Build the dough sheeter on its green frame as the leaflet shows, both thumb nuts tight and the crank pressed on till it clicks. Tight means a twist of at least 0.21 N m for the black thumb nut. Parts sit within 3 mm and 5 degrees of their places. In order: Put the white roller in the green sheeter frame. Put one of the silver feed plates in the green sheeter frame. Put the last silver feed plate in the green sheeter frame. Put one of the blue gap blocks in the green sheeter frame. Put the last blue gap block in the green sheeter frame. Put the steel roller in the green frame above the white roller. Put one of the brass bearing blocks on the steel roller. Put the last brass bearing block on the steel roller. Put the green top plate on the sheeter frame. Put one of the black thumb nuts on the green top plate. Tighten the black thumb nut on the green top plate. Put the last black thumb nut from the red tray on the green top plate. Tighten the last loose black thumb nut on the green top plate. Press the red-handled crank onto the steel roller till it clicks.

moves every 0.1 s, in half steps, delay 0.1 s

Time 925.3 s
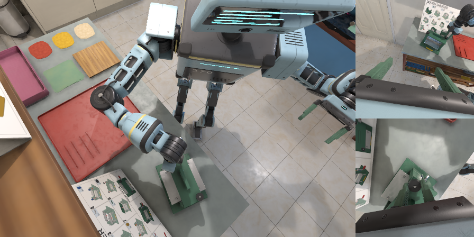C566 R510704287499600500526500597030e450658333 L642652309443562447431499573110e696678380

R500500500500504500510
hold
hold
R500486500
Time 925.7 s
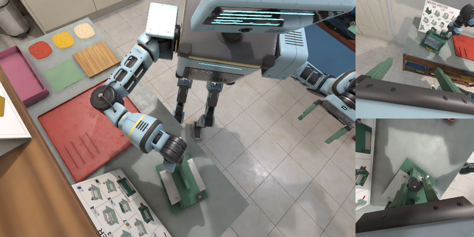C566 R510704287499600500527500596040e450658333 L642652309443562447431499573110e696678380

R500462500
R488452512494494501500
R467462536485482504500
R446482557475474508500
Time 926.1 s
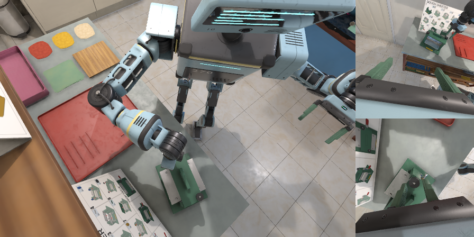C566 R508697289499600496524504597040e449655334 L642652309443562447431499573110e696678380

R436500569469468509500
R432514571469464511500e412496595
R428518570472464513500e418490606
R421516565478464516500
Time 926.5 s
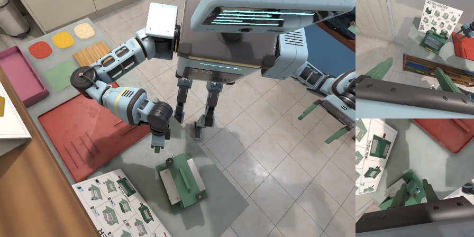C566 R494697303495596473499527596040e431654350 L642652309443562447432499573110e696678380

R414516560485464519500
R409520553493466521497
R404520544502468524500
R401520540508470525500
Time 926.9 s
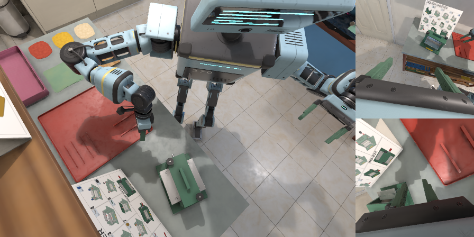C566 R475701315490592462469534589037e417651375 L642652309443562447432499573110e696678380

R402520544510470525500
R403518550512472522500
R406516559514474522500
R411514565514478522500
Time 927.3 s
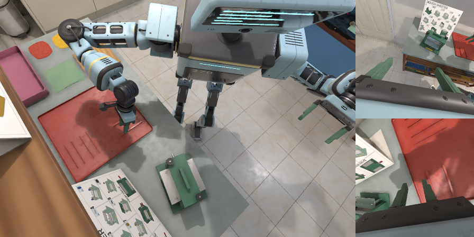C566 R453705325482592466446519582037e412645398 L642652309443562447432499573110e696678380

R416514570515480520500
R420514573517480518500e515466593
R423514577517480516500e522468590
R430514582516478512500
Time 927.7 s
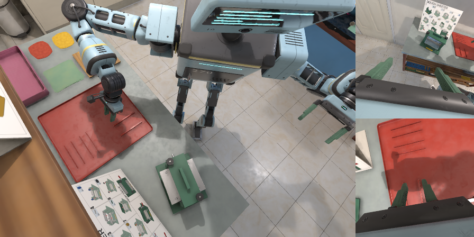C566 R433709343473593474431500572037e415635423 L642652309443562447431499573110e696678380

R439516591519476507500
R454516596520476501500
R468518602519474493500
R480518606520474487500e551448567
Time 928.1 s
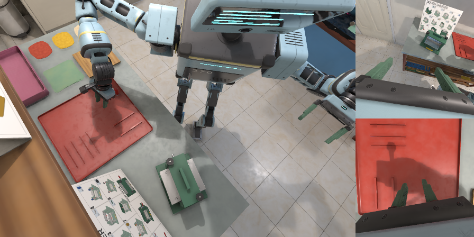C566 R423712361475595481420490559037e421627436 L642652309443562447431499573110e696678380

R493516608522474482500e549450553
R503516609521474478500e547448539
R507516608521476477500e541452526
R507518594517480479500e529466516
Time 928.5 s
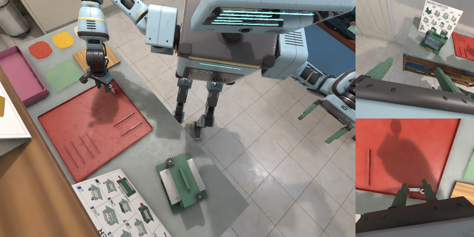C566 R422716388493600494408496540037e434613450 L642652309443562447431499573110e696678380

R504518566512484486500e513482506
R502514536509490493500
R500506514
hold
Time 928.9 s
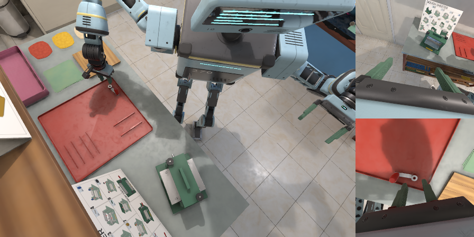C566 R422719397500600500405500532037e436610450 L642652309443562447431499573110e696678380

R500500500500500500500
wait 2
R502524502
R507546503500502500500
R504552501
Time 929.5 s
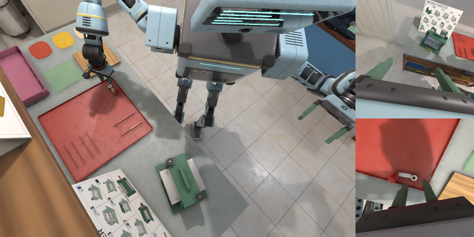C566 R422723398500600500405500532037e433613448 L642652309443562447431499573110e696678380

R502548500500502500500
R502546502e478532487
R502538500
R500522500
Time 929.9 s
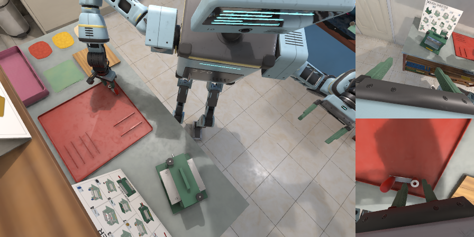C566 R423733398500600500406500533037e428619445 L642652309443562447431499573110e696678380

hold
R500500500
hold
R500500500500500500463
hold
